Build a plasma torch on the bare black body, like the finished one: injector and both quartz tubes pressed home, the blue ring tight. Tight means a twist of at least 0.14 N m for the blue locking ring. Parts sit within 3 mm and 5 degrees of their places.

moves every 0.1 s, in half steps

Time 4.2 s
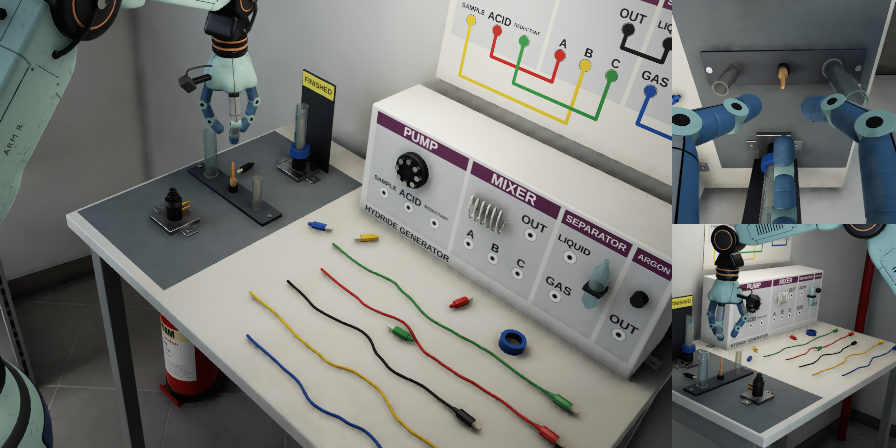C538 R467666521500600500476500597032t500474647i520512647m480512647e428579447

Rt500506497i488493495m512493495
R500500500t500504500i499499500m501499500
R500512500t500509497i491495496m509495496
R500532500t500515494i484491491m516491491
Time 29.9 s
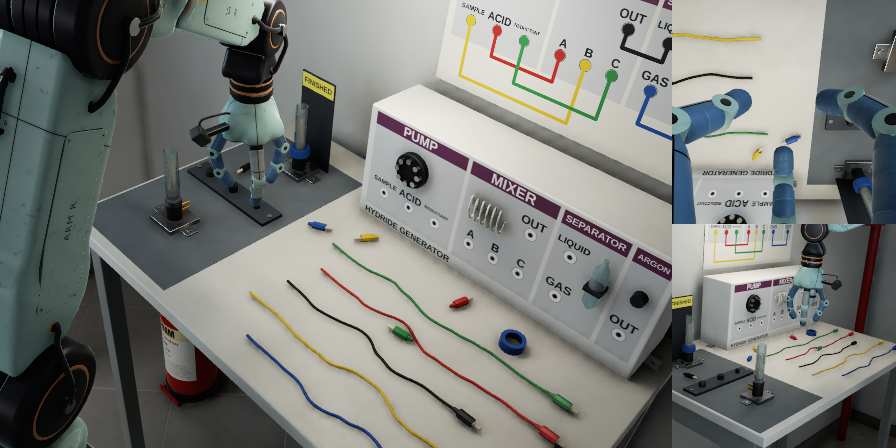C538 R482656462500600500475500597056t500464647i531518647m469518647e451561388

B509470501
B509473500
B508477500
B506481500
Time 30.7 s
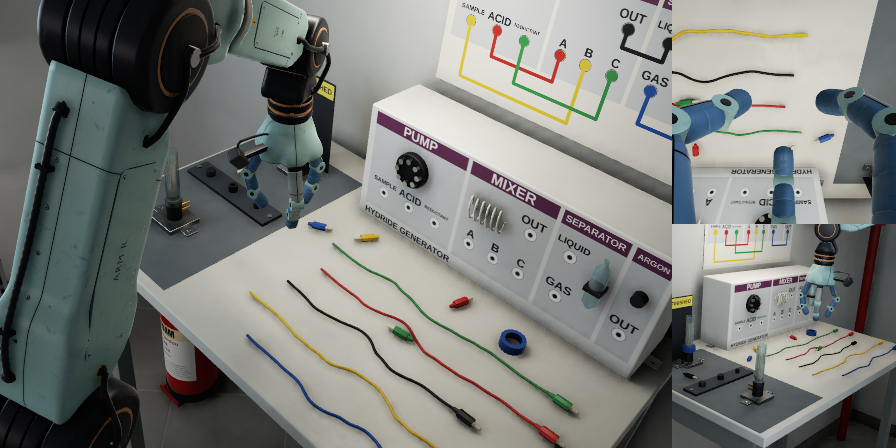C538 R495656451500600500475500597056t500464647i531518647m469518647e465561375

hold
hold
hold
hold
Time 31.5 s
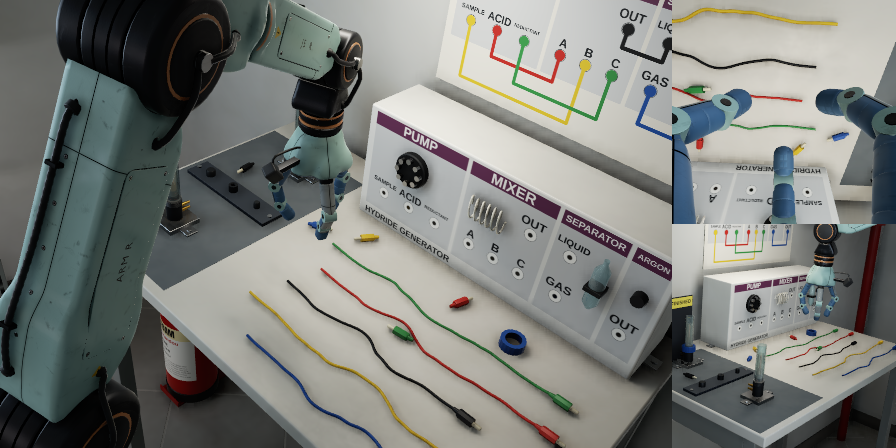C538 R507659447500600500466500594056t500464647i531518647m469518647e468563377

R606526475498468499500
R606526473499462497500
R606524473501460498500
R606524473501460498500
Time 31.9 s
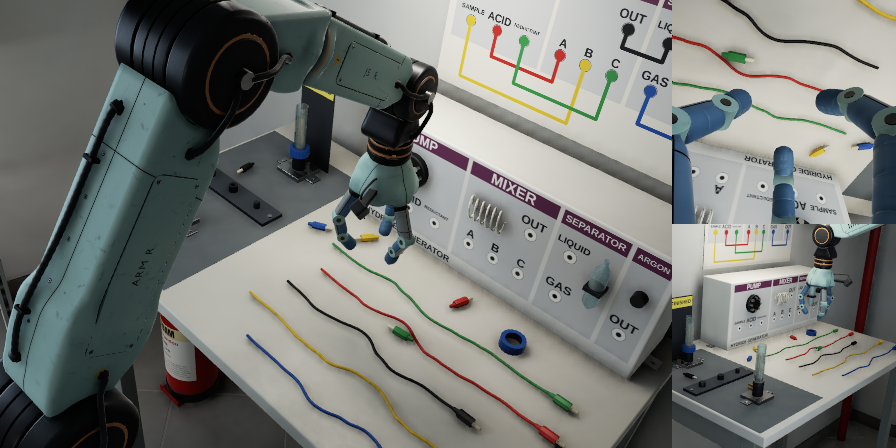C538 R531664442499600500441499581056t500464647i531518647m469518647e477567381

R608526474499460497500
R608526474499460497500
R606526475499460497500
R606530475499458497500
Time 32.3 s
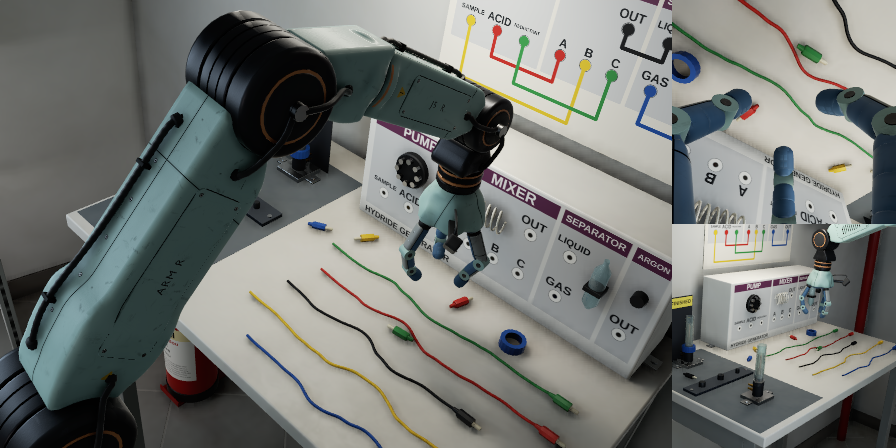C538 R554670436499600500420500559056t500464647i531518647m469518647e490575385

R604538474498460499500
R601544475500462500500
R593552478501466498500
R586556479499470497500
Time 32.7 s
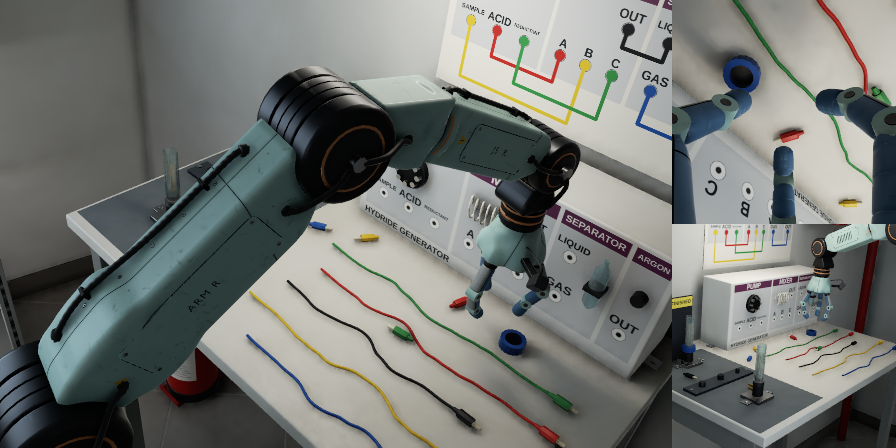C538 R576680430499600500406499535056t500464647i531518647m469518647e504588387

R566548484499480497500
R547538488501488498500
R524520495
hold
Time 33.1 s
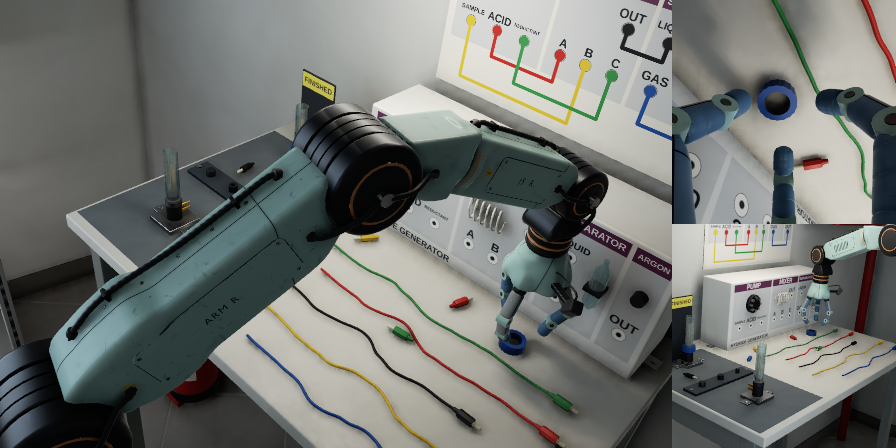C538 R584687428499600500404499527056t500464647i531518647m469518647e512597388

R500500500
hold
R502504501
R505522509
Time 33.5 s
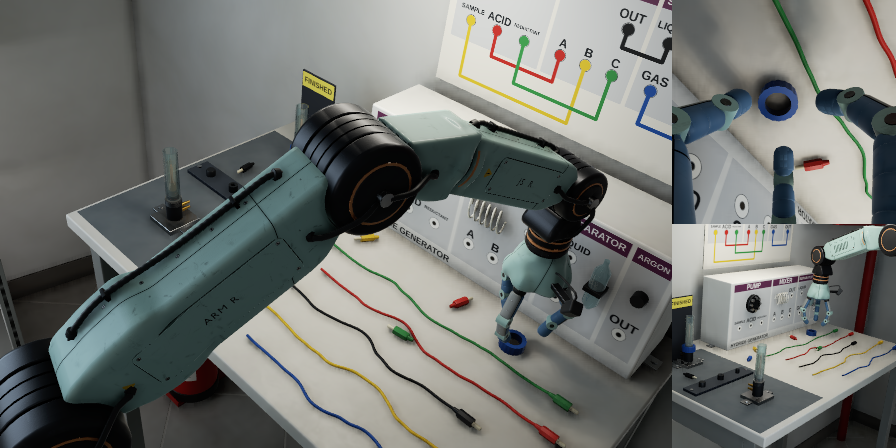C538 R585688428500600500404500528056t500464647i531518647m469518647e512597388

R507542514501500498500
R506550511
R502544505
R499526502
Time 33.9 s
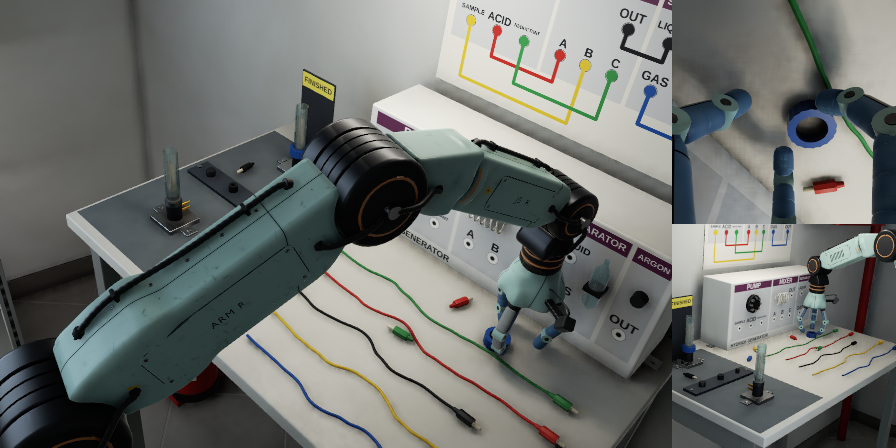C538 R585697430500600500404500528056t500464647i531518647m469518647e515602390

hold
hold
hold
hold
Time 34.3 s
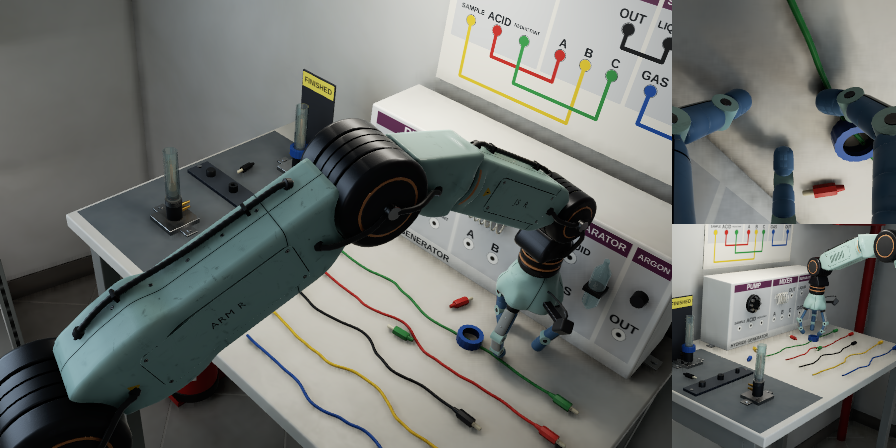C538 R585698430500600500404500528056t500464647i531518647m469518647e515603390

R500482500
R498462499
R488458501
R475466502
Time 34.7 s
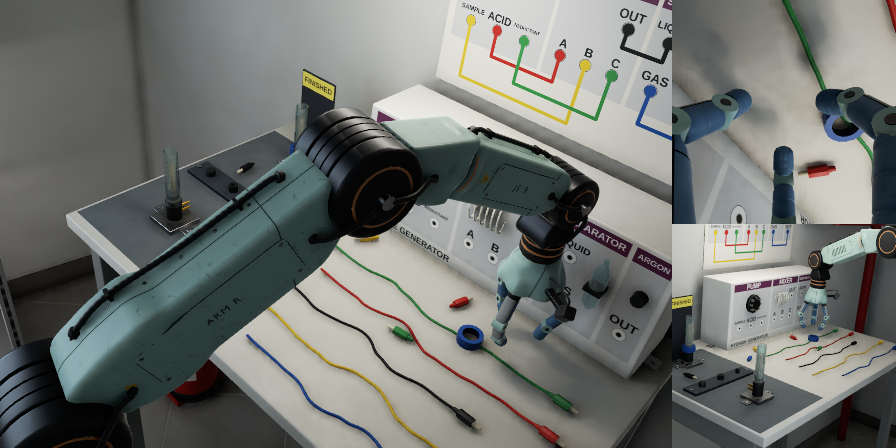C538 R584690430501600500404500528056t500464647i531518647m469518647e513599389

R456484504
R440500506
R445506506
R458504505
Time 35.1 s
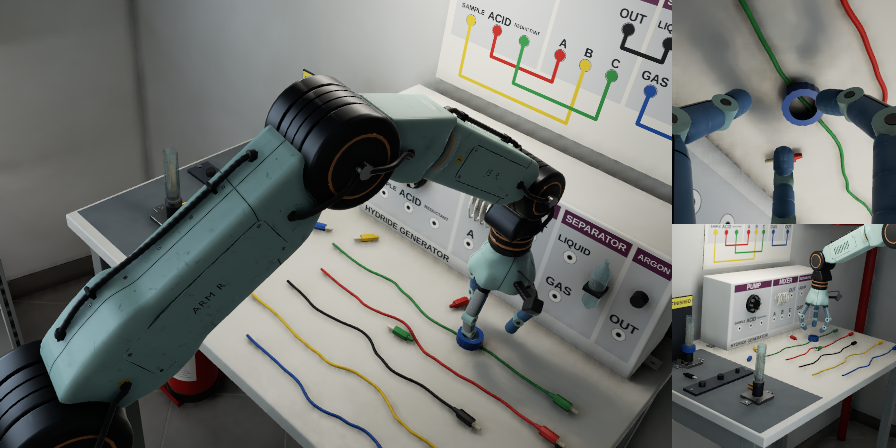C538 R572690432501600500404501528056t500464647i531518647m469518647e506591389

R478502501
hold
R500500500
hold
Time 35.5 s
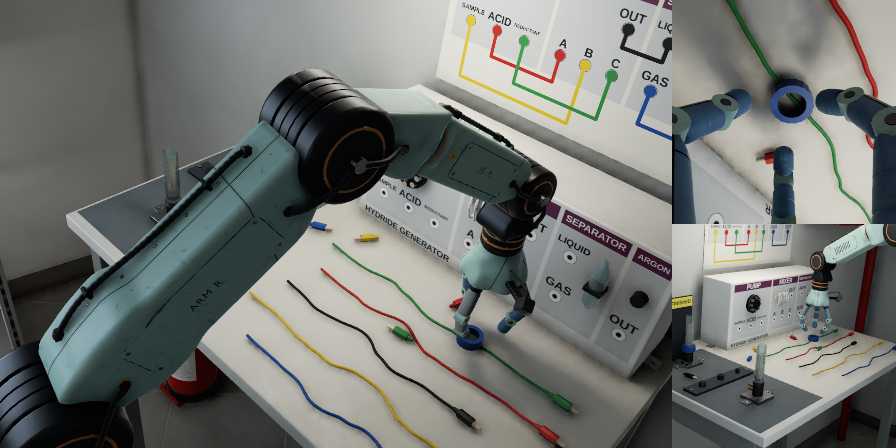C538 R570690432501600500404500528056t500464647i531518647m469518647e505589389

R499504502
R494514499
R490526498
R492532499
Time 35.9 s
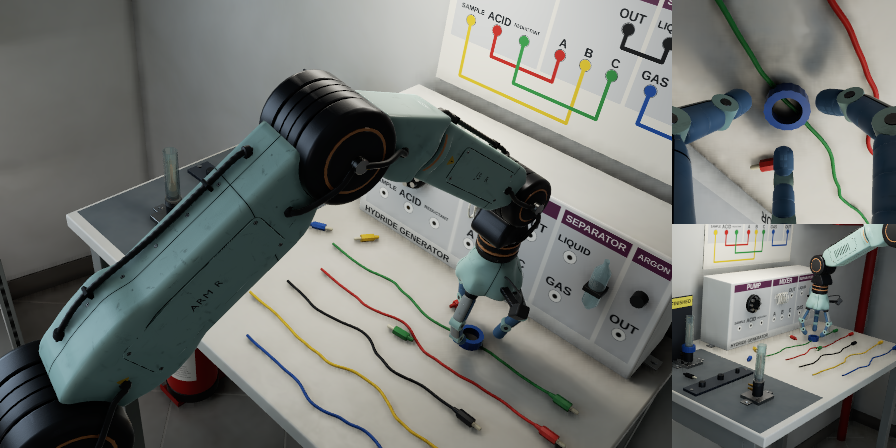C538 R569694432500600500404500528056t500464647i531518647m469518647e505590389

R496532500
R500520500
R500506500
R500500500
hold
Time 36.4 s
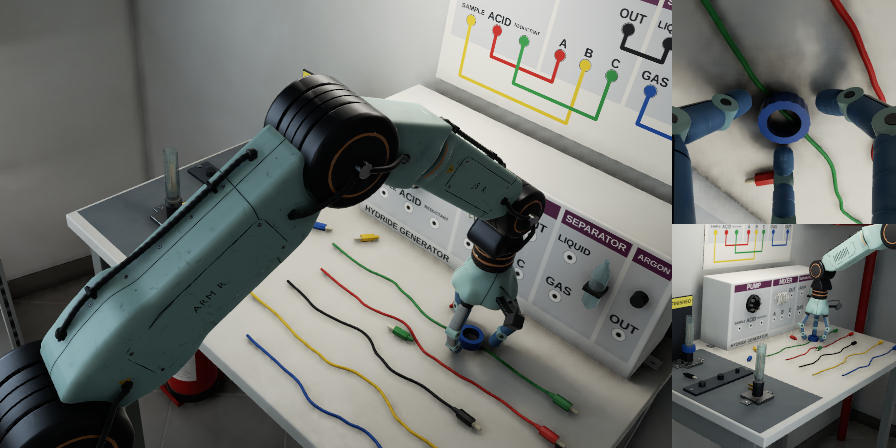C538 R569698432500600500404500528056t500464647i531518647m469518647e506591390

Rt500505500i496497500m505498500
hold
Rt500505500i496497500
Rt500505500i495498500m504497500
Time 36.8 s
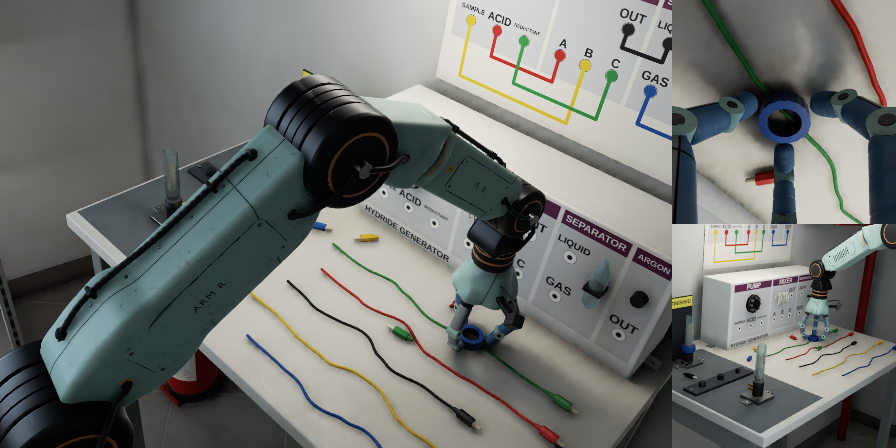C538 R569698432500600500404500528046t500469647i527515647m473516647e506591390

Rt500505500i495498500m504497500
Rt500505500i495498500m504497500
Rt500505500i495497500m504498500
Rt500501499i498499499m502499499
Rt500509497i489493495m512494495
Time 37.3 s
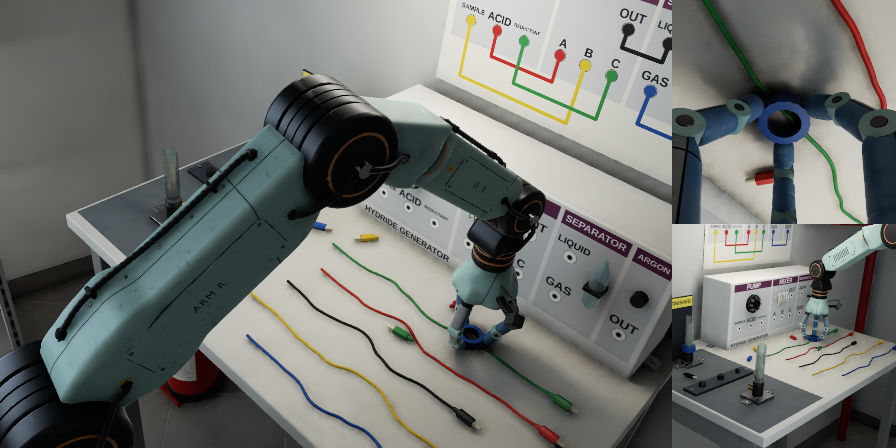C538 R569698432500600500404500528038t500473647i523514647m476514647e506591390

Rt500517493i479487489m521488489
R500498500t500522490i473484484m527485485
R500484500m525485486
R500464500500498500500i474486485
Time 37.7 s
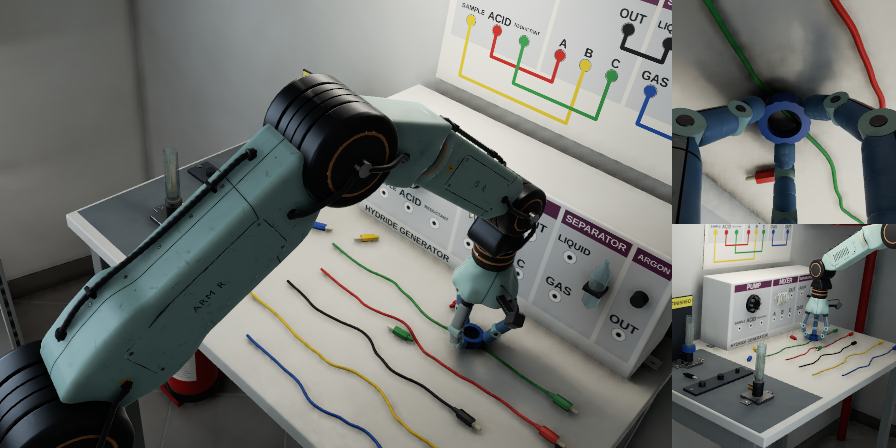C538 R569696432500600500404500528034t500475646i522512646m479513646e506591390

R495442502500494500500
R486428507499492502500i473486485
R461436520499486502500
R434452534500480500500
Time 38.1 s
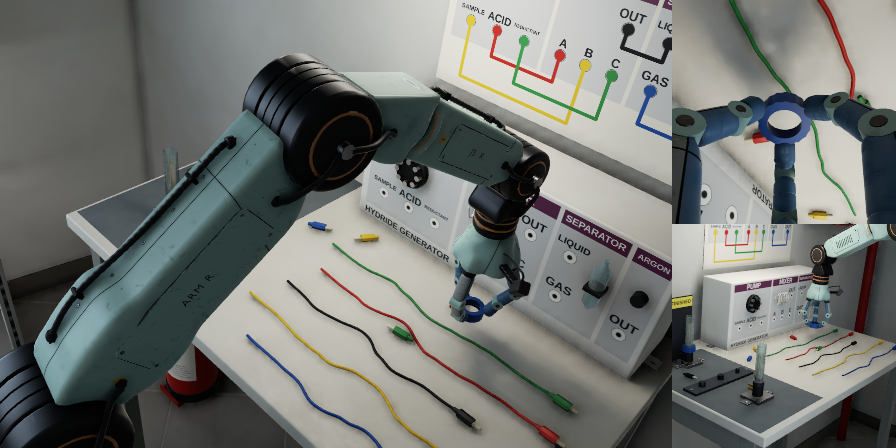C538 R565683434500600500402500521034t500475646i522512646m479513646e500584388

R418462542500474500500
R411468546499470502500
R409470547499464502500
R409470547500460500500m523484486
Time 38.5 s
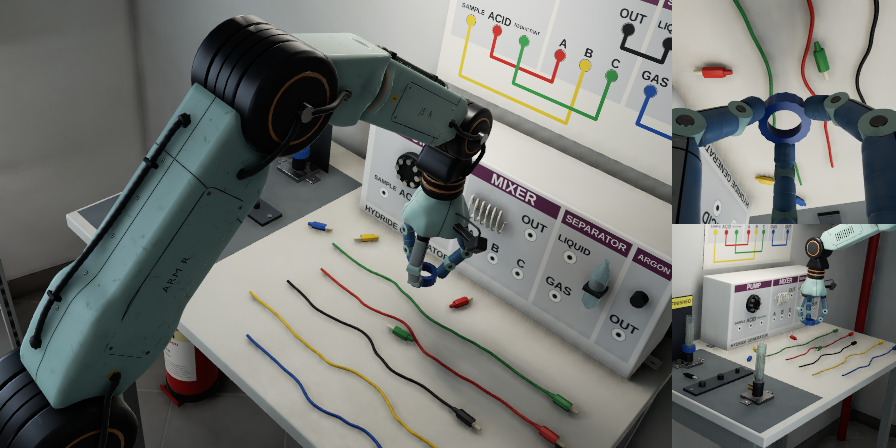C538 R546675444500600500400500498034t500475646i522513646m479513646e489576388

R409470547500460500500
R406470548499458502500
R406470548499458502500
R411470546499458502500
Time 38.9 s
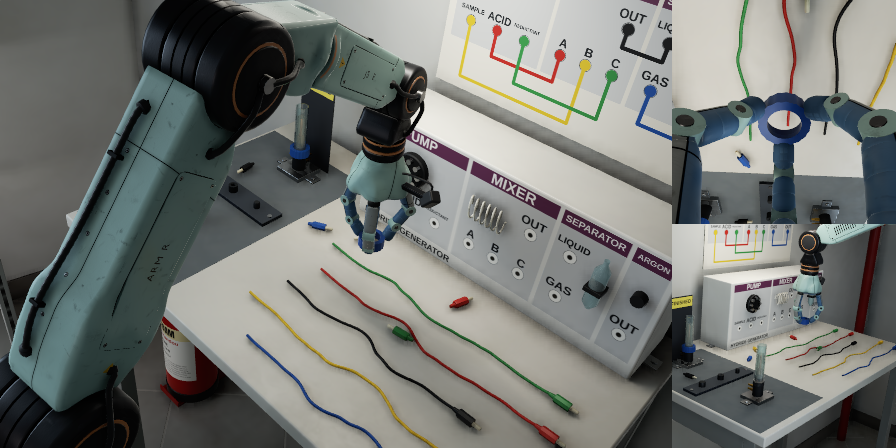C538 R525668454501600500406501467034t500475646i522513646m478512646e479571389

R411470546499458502500
R409470547501458503500
R409470547501458503500
R409470547499458502500
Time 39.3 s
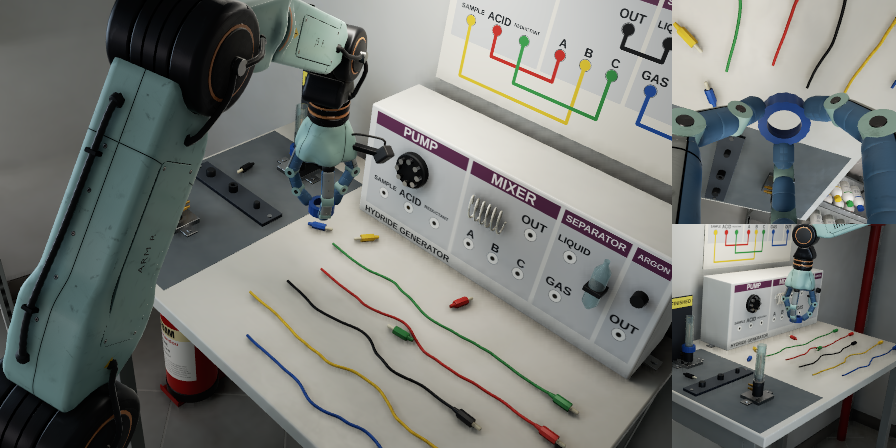C538 R506662464500600500421500438034t500475646i522513646m478512646e472569390

R409470547500458500500
R409472547500458500500
R409472547501460503500
R408472549501458503500
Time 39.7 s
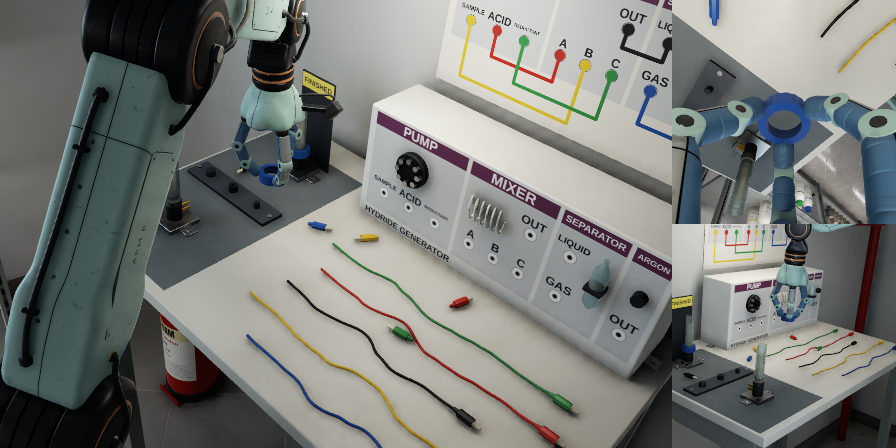C538 R485655475501600500445500417034t500475646i522513646m478512646e466569393

R408478549499460502500
R406482548500462500500
R406490548500464500500
R406494548501470503500
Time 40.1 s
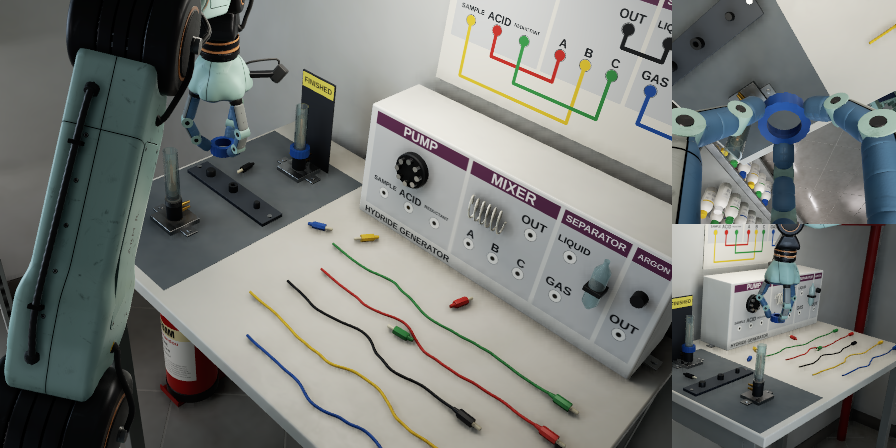C538 R465651485501600500472500404034t500475646i522513646m478512646e459572400

R406502548501476503500
R412506544500482500500
R431506537500488500500
R452506524501492503500
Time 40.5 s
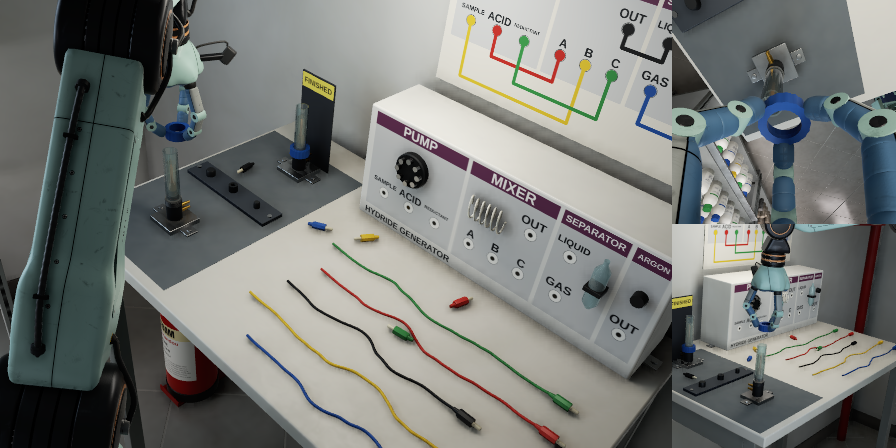C538 R446652495501600499486500401034t500475646i522513646m478512646e452577409

R475504511
hold
R499500502
hold
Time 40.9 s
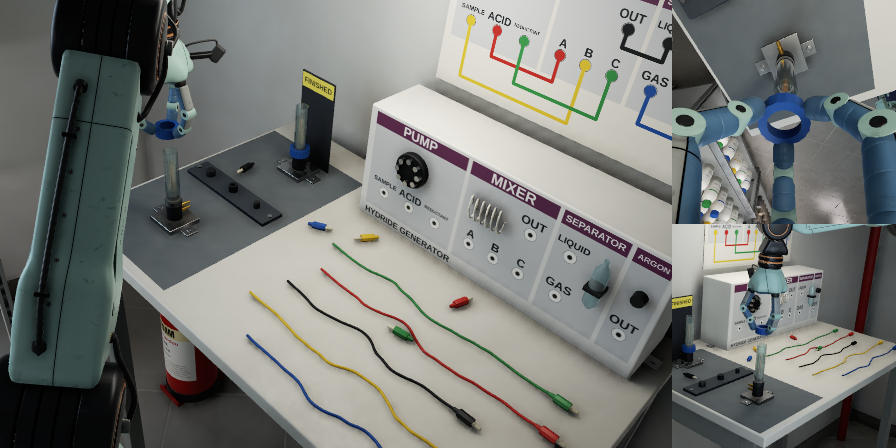C538 R443652497500600500488500401034t500475646i522513646m478512646e451578411

R500502500502500501500
R502514496509500500500
R503526493516500498500
R503532493521500498500
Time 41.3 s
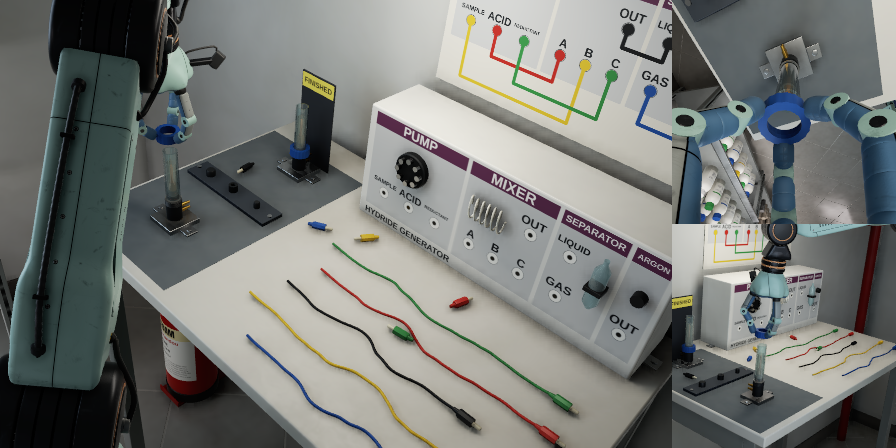C538 R443655496500600506488506401034t500475646i522513646m478512646e452575407

R501534494522500499500
R500528496515500500500
R499520497509500500500
R500510500
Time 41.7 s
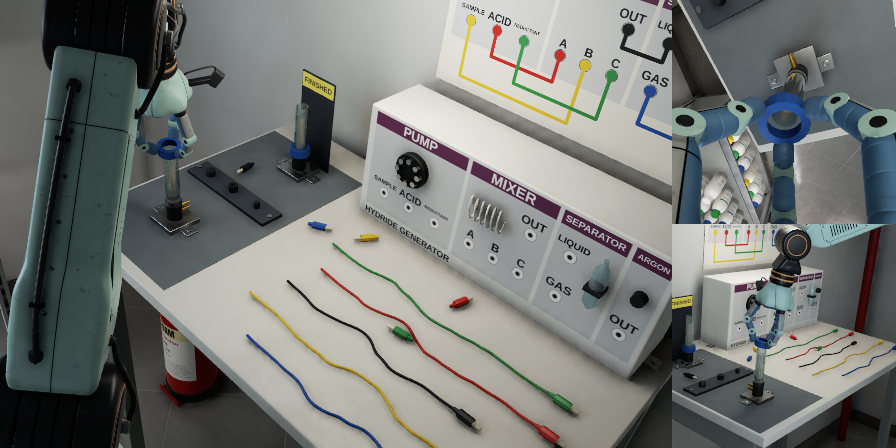C538 R444662496501598518487518402034t500475646i522513646m478512646e453572403

hold
hold
R500506500
R500512500499500502500
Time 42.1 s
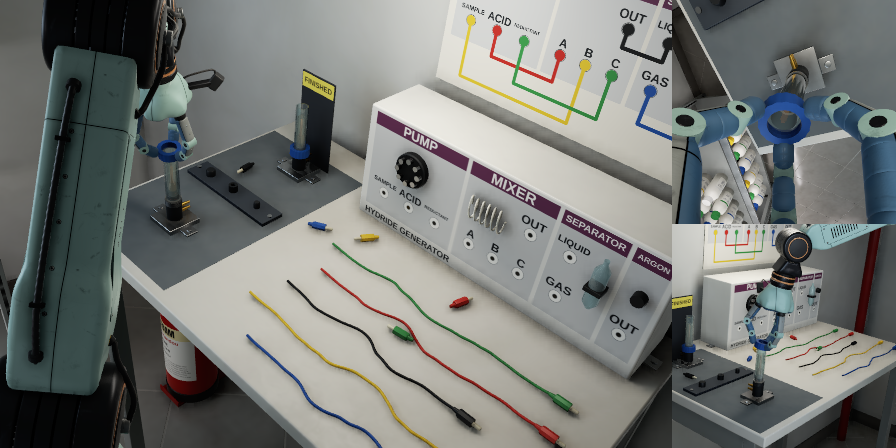C538 R444663496501598518488518403034t500475646i522513646m478512646e453572403

R501512503497500501500
R500506504493500501500
R500504504485500500500
R500506504478500499500
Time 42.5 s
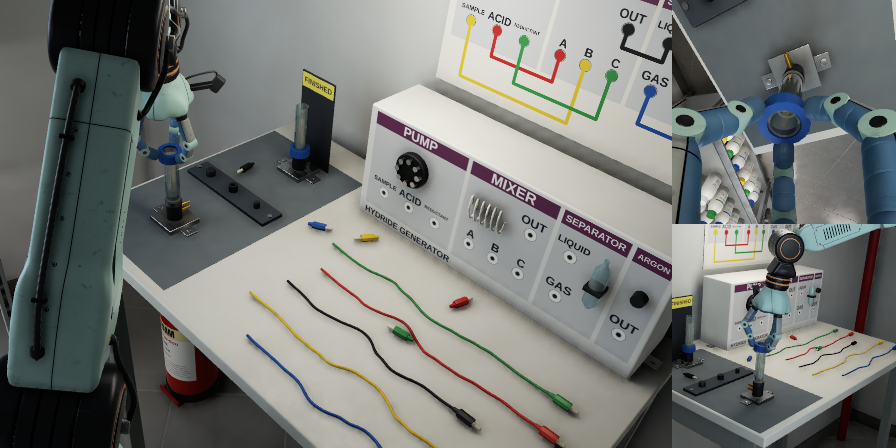C538 R444664496501599510487510401034t500475646i522513646m478512646e452575406

R500508504480500500500
R501508503487500501500
R500504500491500500500
hold
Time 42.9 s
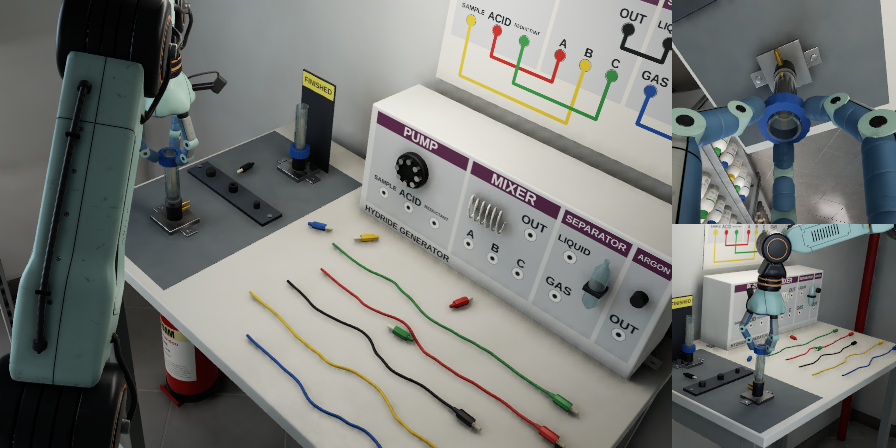C538 R444665496500600501488501401034t500475646i522513646m478512646e452579412

hold
Rm524486487
R500504500
R500520500
R500538500
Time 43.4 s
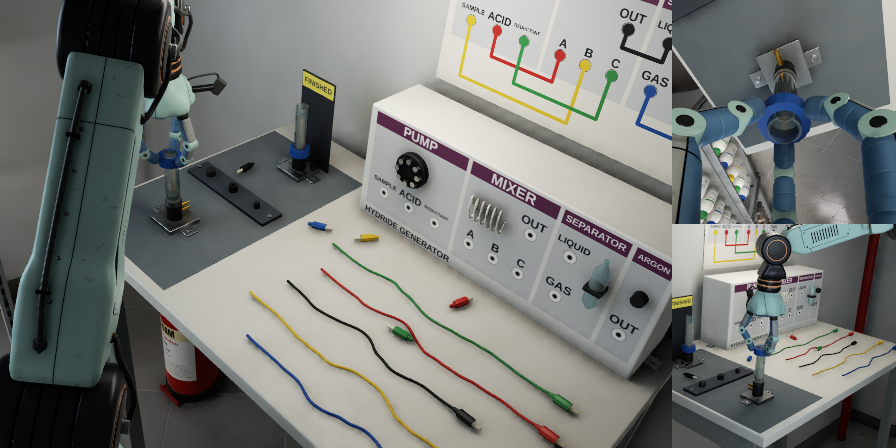C538 R444667496500600501488501401034t500475646i522513646m478513646e452580413

R500558500
R500570500
R499562502
R498546499
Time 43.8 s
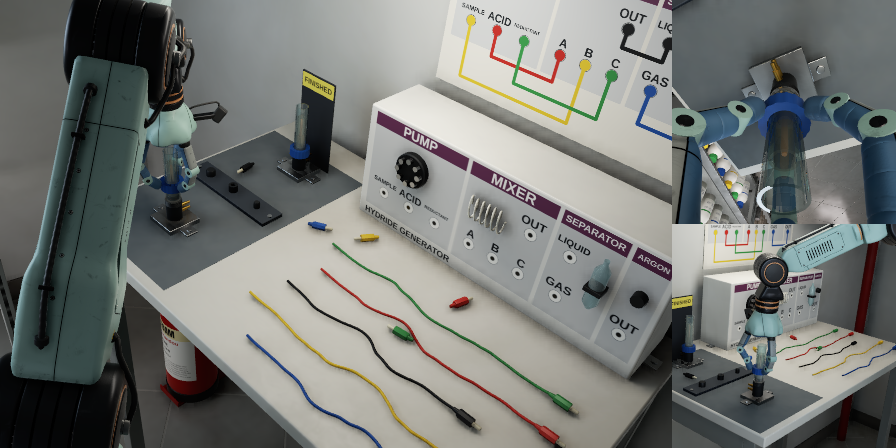C538 R444681496500600500487500401034t500475646i522513646m478513646e452584417

R498534499
R500526500
R500516500
hold
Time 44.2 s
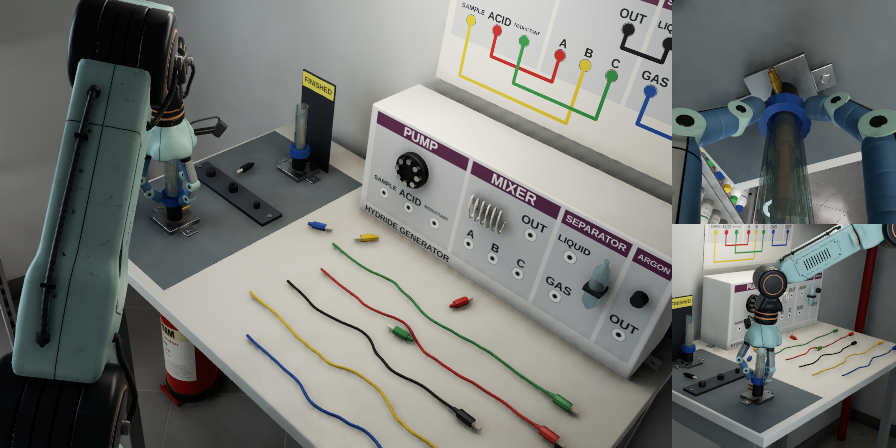C538 R444686496500600501487501401034t500476646i522513646m478513646e452585418

hold
R498502499500522500500
R498502499500550500500
R498502499502578501500
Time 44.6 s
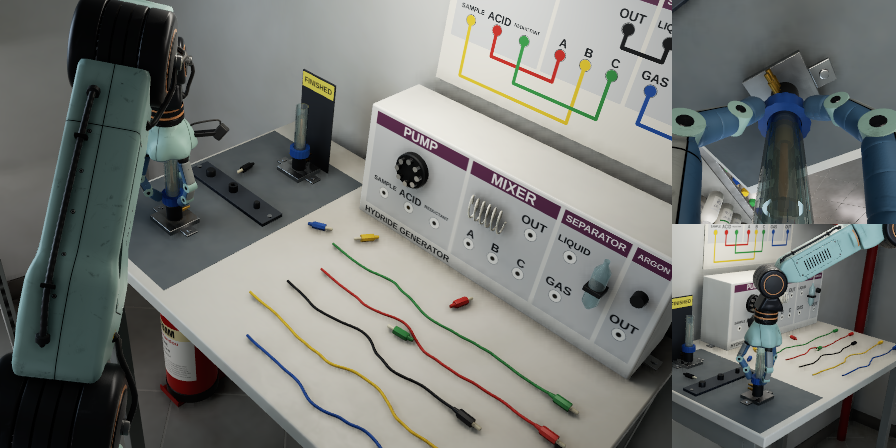C538 R444686496501600501470501405034t500475646i522512646m479513646e452585418

R498502499502600501500
R498502499500610500500i473487484m523484487
R498502499499612502500
R498502499499612502500
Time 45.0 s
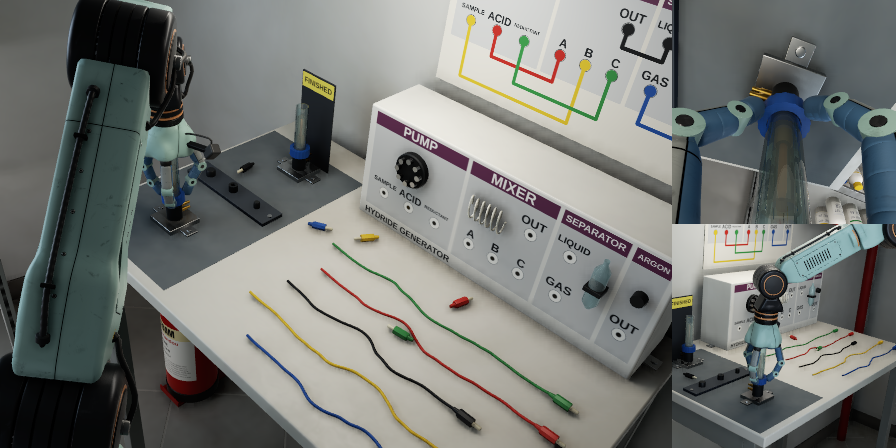C538 R444686496501600500411501454034t500475646i521512646m478512646e452585418

R498502499500610500500
R497502501500610500500
R497502501502610501500
R498502499502612501500
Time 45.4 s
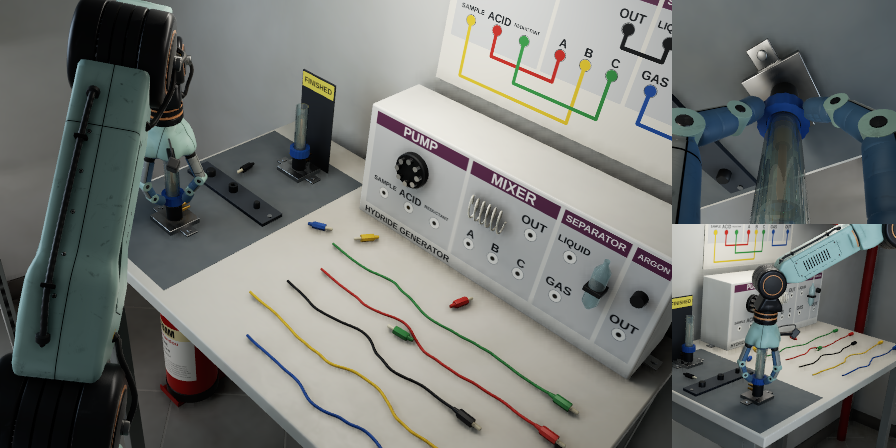C538 R444686496501600500406501534034t500475646i521513645m478512646e451586419

R497502501499612502500
R497502501499610502500i475486486m525486486
R497500501502610501500
R497500501502610501500
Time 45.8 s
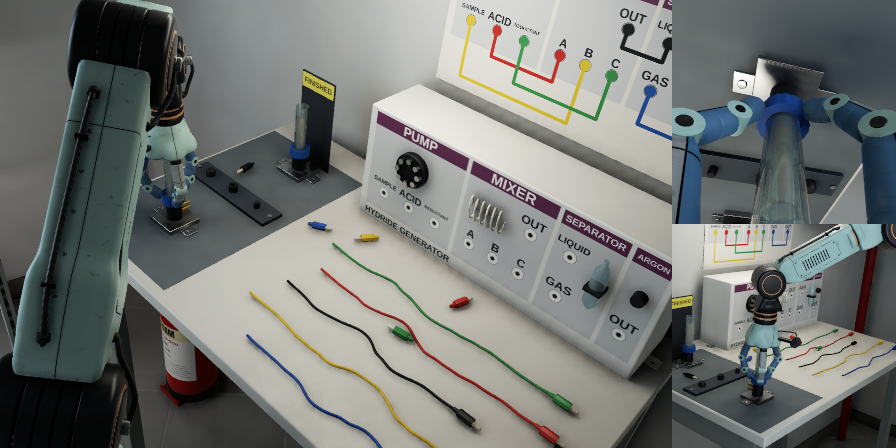C538 R443686496501600499463501593034t500475646i521513645m477512646e451586419

R499502502501608503500
R500502500501610503500
R500500500501610503500
R499500502500610500500
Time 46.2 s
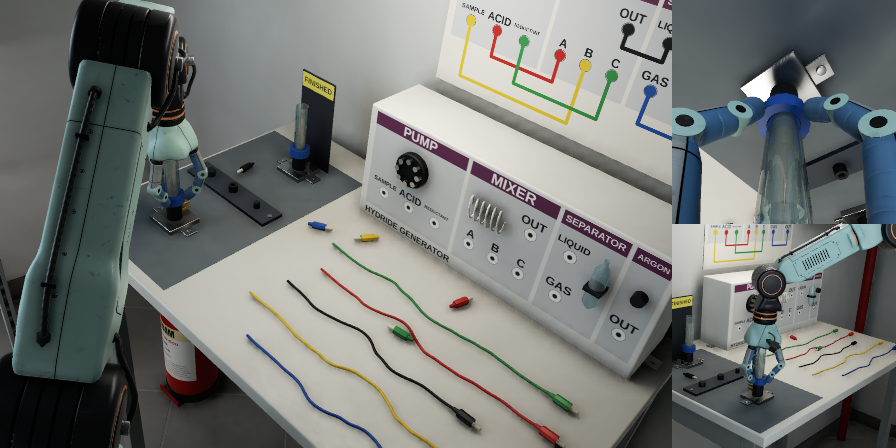C538 R443686496499600499544501590034t500475646i521513646m477512646e452586419

R497500501500610500500
R497500501502610501500
R500500500502610501500
R500500500502610501500
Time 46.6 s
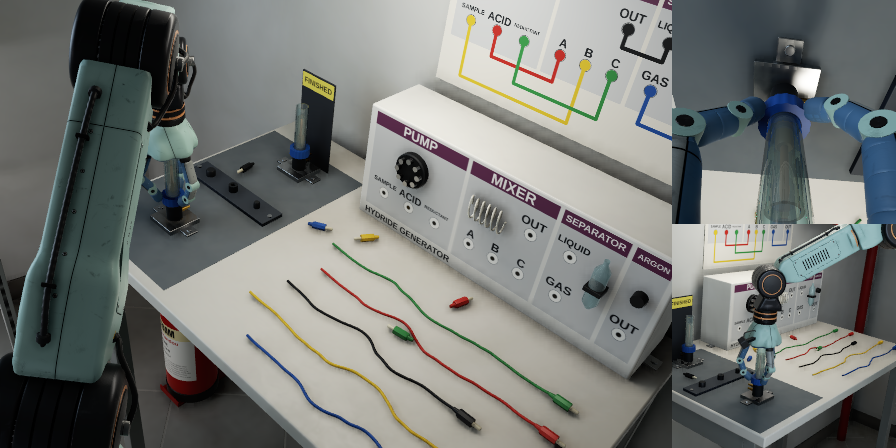C538 R443686496499600500596501527034t500476646i521513646m478512646e452586419

R500500500502608501500
R500500500502608501500
R500500500502610501500
R500500500502610501500
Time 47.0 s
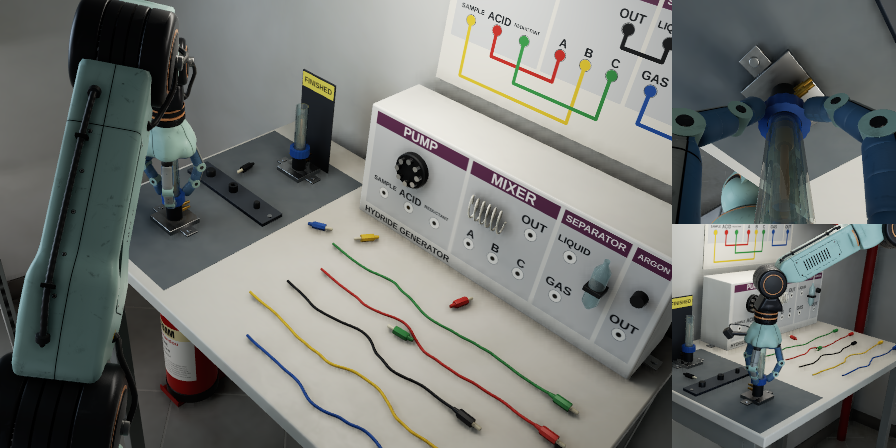C538 R444686496499600501585501447034t500476646i521513646m478512646e452585418

R500500500500604500500
R500500500500588500500
R498500499502562501500
R498500499502534501500m525486486
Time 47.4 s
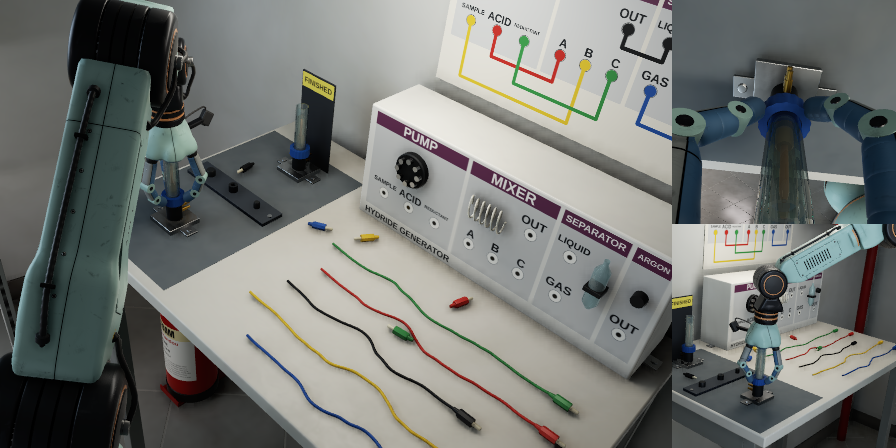C538 R444686496500600501535501406034t500476646i521513646m478512646e452585418

R500500500500510500500
hold
hold
Rt500510496i486492494m513492494
R500500500500498500500t500500501i499500500m501500500
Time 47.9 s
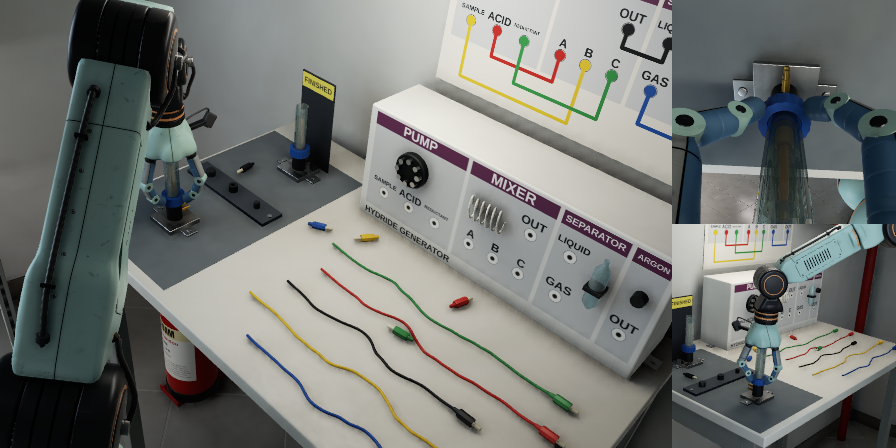C538 R444686496500600501531501405034t500475646i522513646m478513646e452585418

Rt500498500i502501500m498501500
R500500500500494500500t500496500i503502500m497502500
R500502500500476500500m497502500
R500502500500456500500m498501500
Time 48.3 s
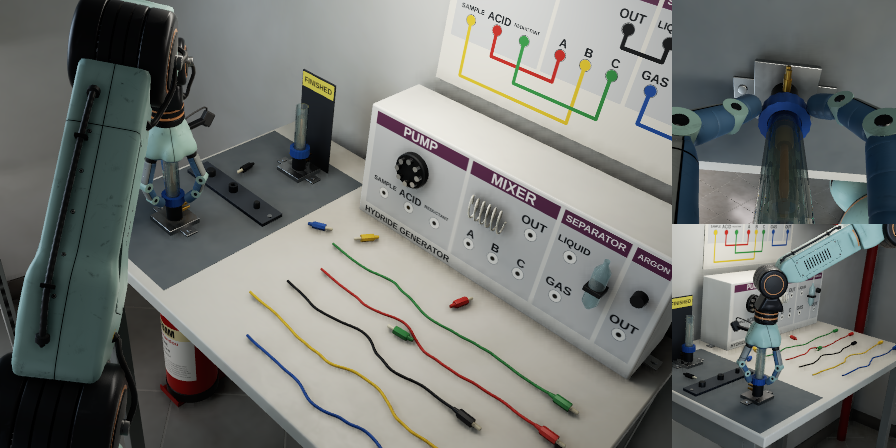C538 R444687496500600501540501408042t500471646i525515646m475515646e452585418

R500500500498428499500t500499500i502501500
R500500500498404499500t500498500m499500500
R499500502498392499500m498501500
R500500500500392500500
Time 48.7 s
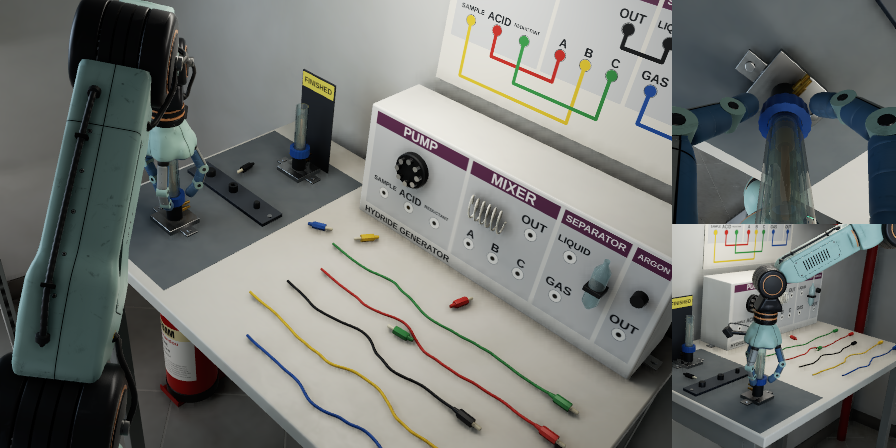C538 R443687496500600500583501444045t500470646i526515646m474515646e452586419

R498500499500394500500
R500498500499392497500t500499500
R500500500499392497500i501500500
R500500500500392500500
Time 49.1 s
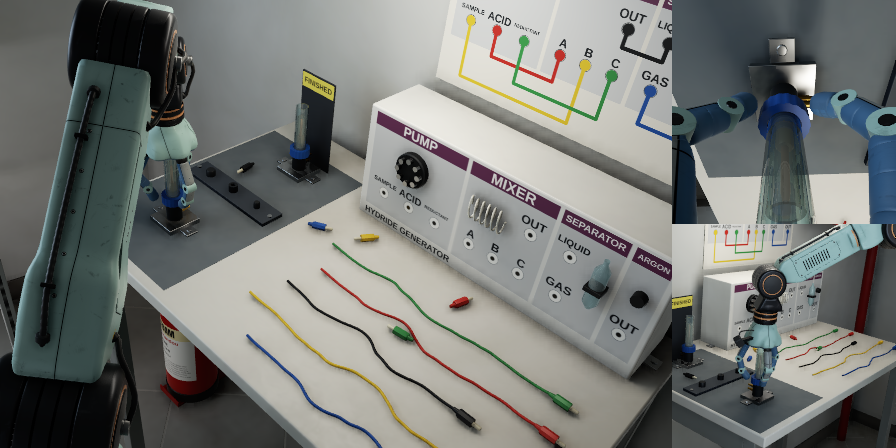C538 R443687496500600500595500532047t500468646i527515647m472516646e452586419

R500500500500392500500
R500500500498392499500
R500500500498392499500
R500500500500392500500
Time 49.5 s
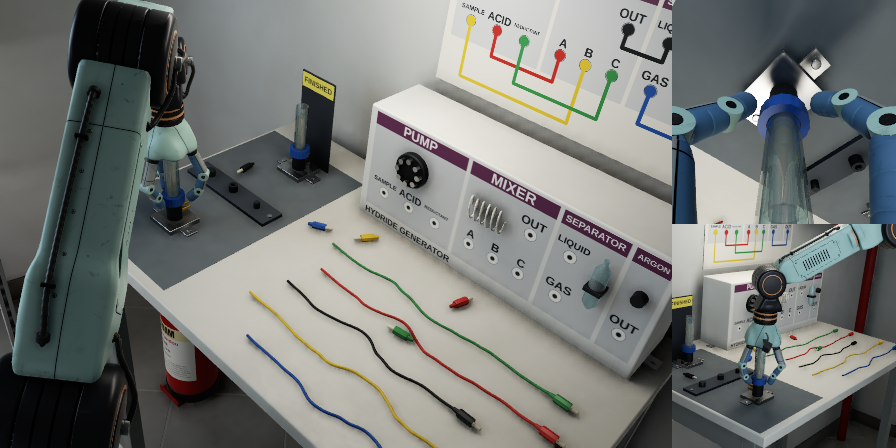C538 R443687496500600500541500591048t500468646i528515647m472516646e452586419

R500500500500392500500
R500500500499390497500
R500500500499392497500
R500500500500392500500
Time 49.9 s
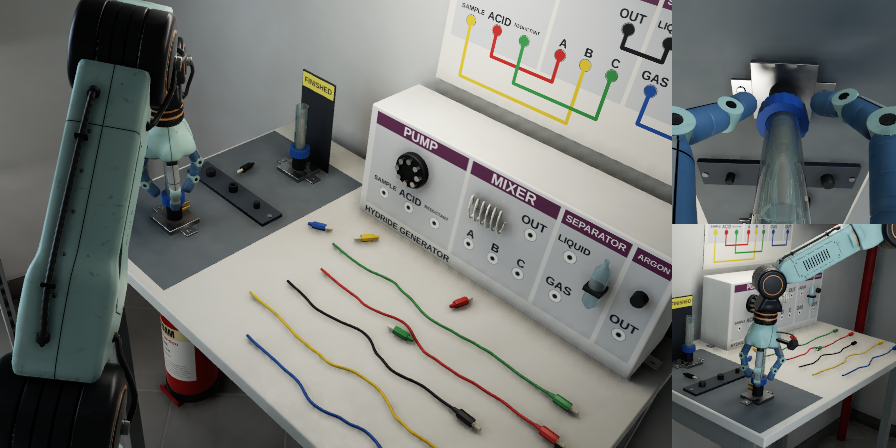C538 R443687496501600500461500592048t500468646i528515647m472516646e452586419

R500500500500392500500
R500500500498394499500
R500500500498392499500
R500500500500396500500
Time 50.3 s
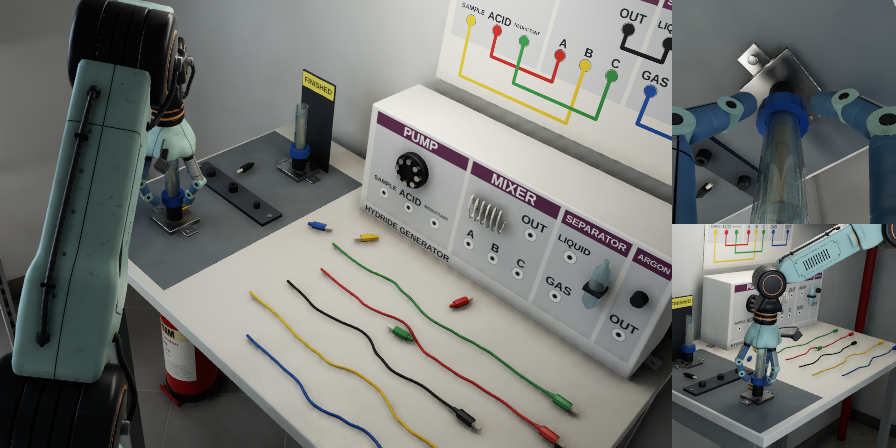C538 R443687496500600500406500534048t500468646i528515647m472516646e452586419

R500500500501414498500
R500500500501440498500
R500500500500466500500
R500500500
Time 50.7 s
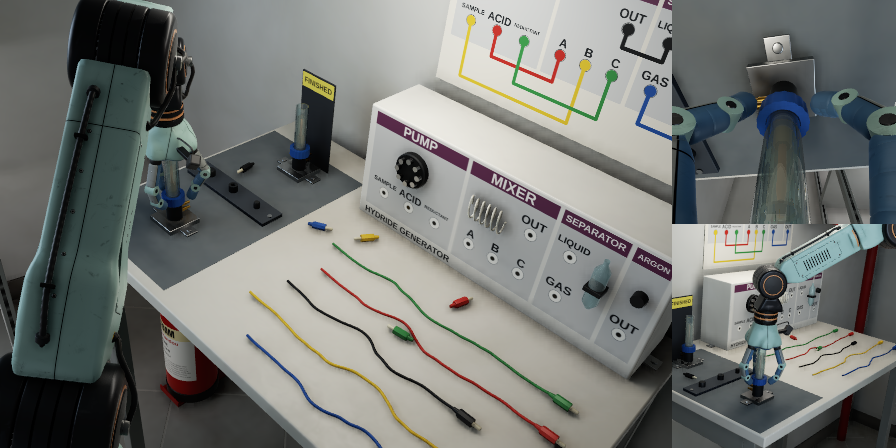C538 R443687496500600500401500486048t500468646i528515647m472516646e452585418

hold
hold
Rt500504500i496498500m504498500
R500500500500502500500
Rt500504500i496498500
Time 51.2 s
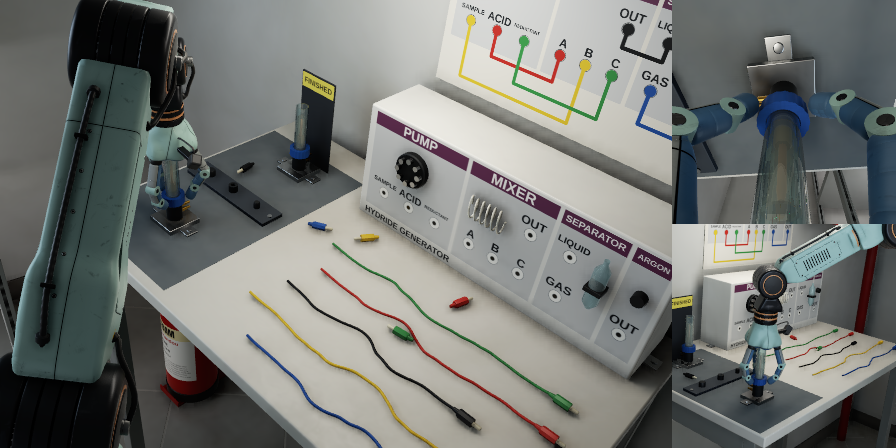C538 R443687496500600500401500486042t500471646i525514647m475515646e452585418

R500500500500504500500t500504500i496498500m504498500
Rt500504500i496498500m503498500
R500500500500506500500t500499500i498499500m503498500
R500500500500522500500i500500499m501499500
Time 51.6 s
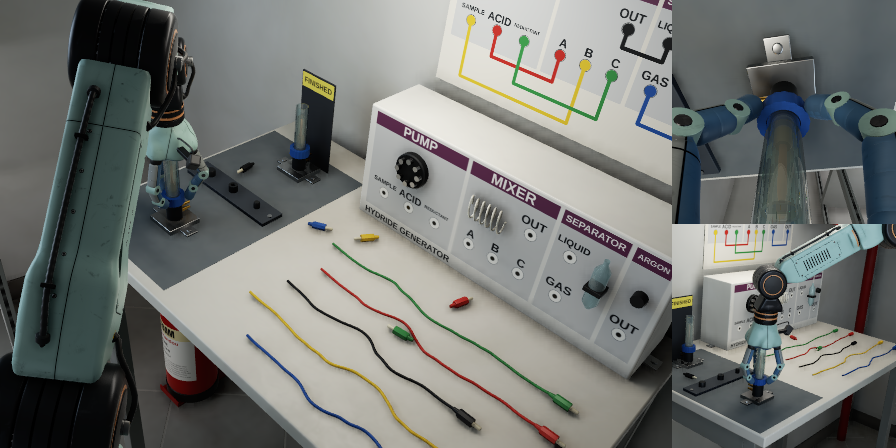C538 R443687496500600500401500489037t500473647i523513647m478513647e452585418

R500500500500542500500t500506498i492496497m506496498
R500500500500570500500t500513496i484492493m513492494
R500500500500596500500i485492494
R500500500500606500500i485492493m514491493
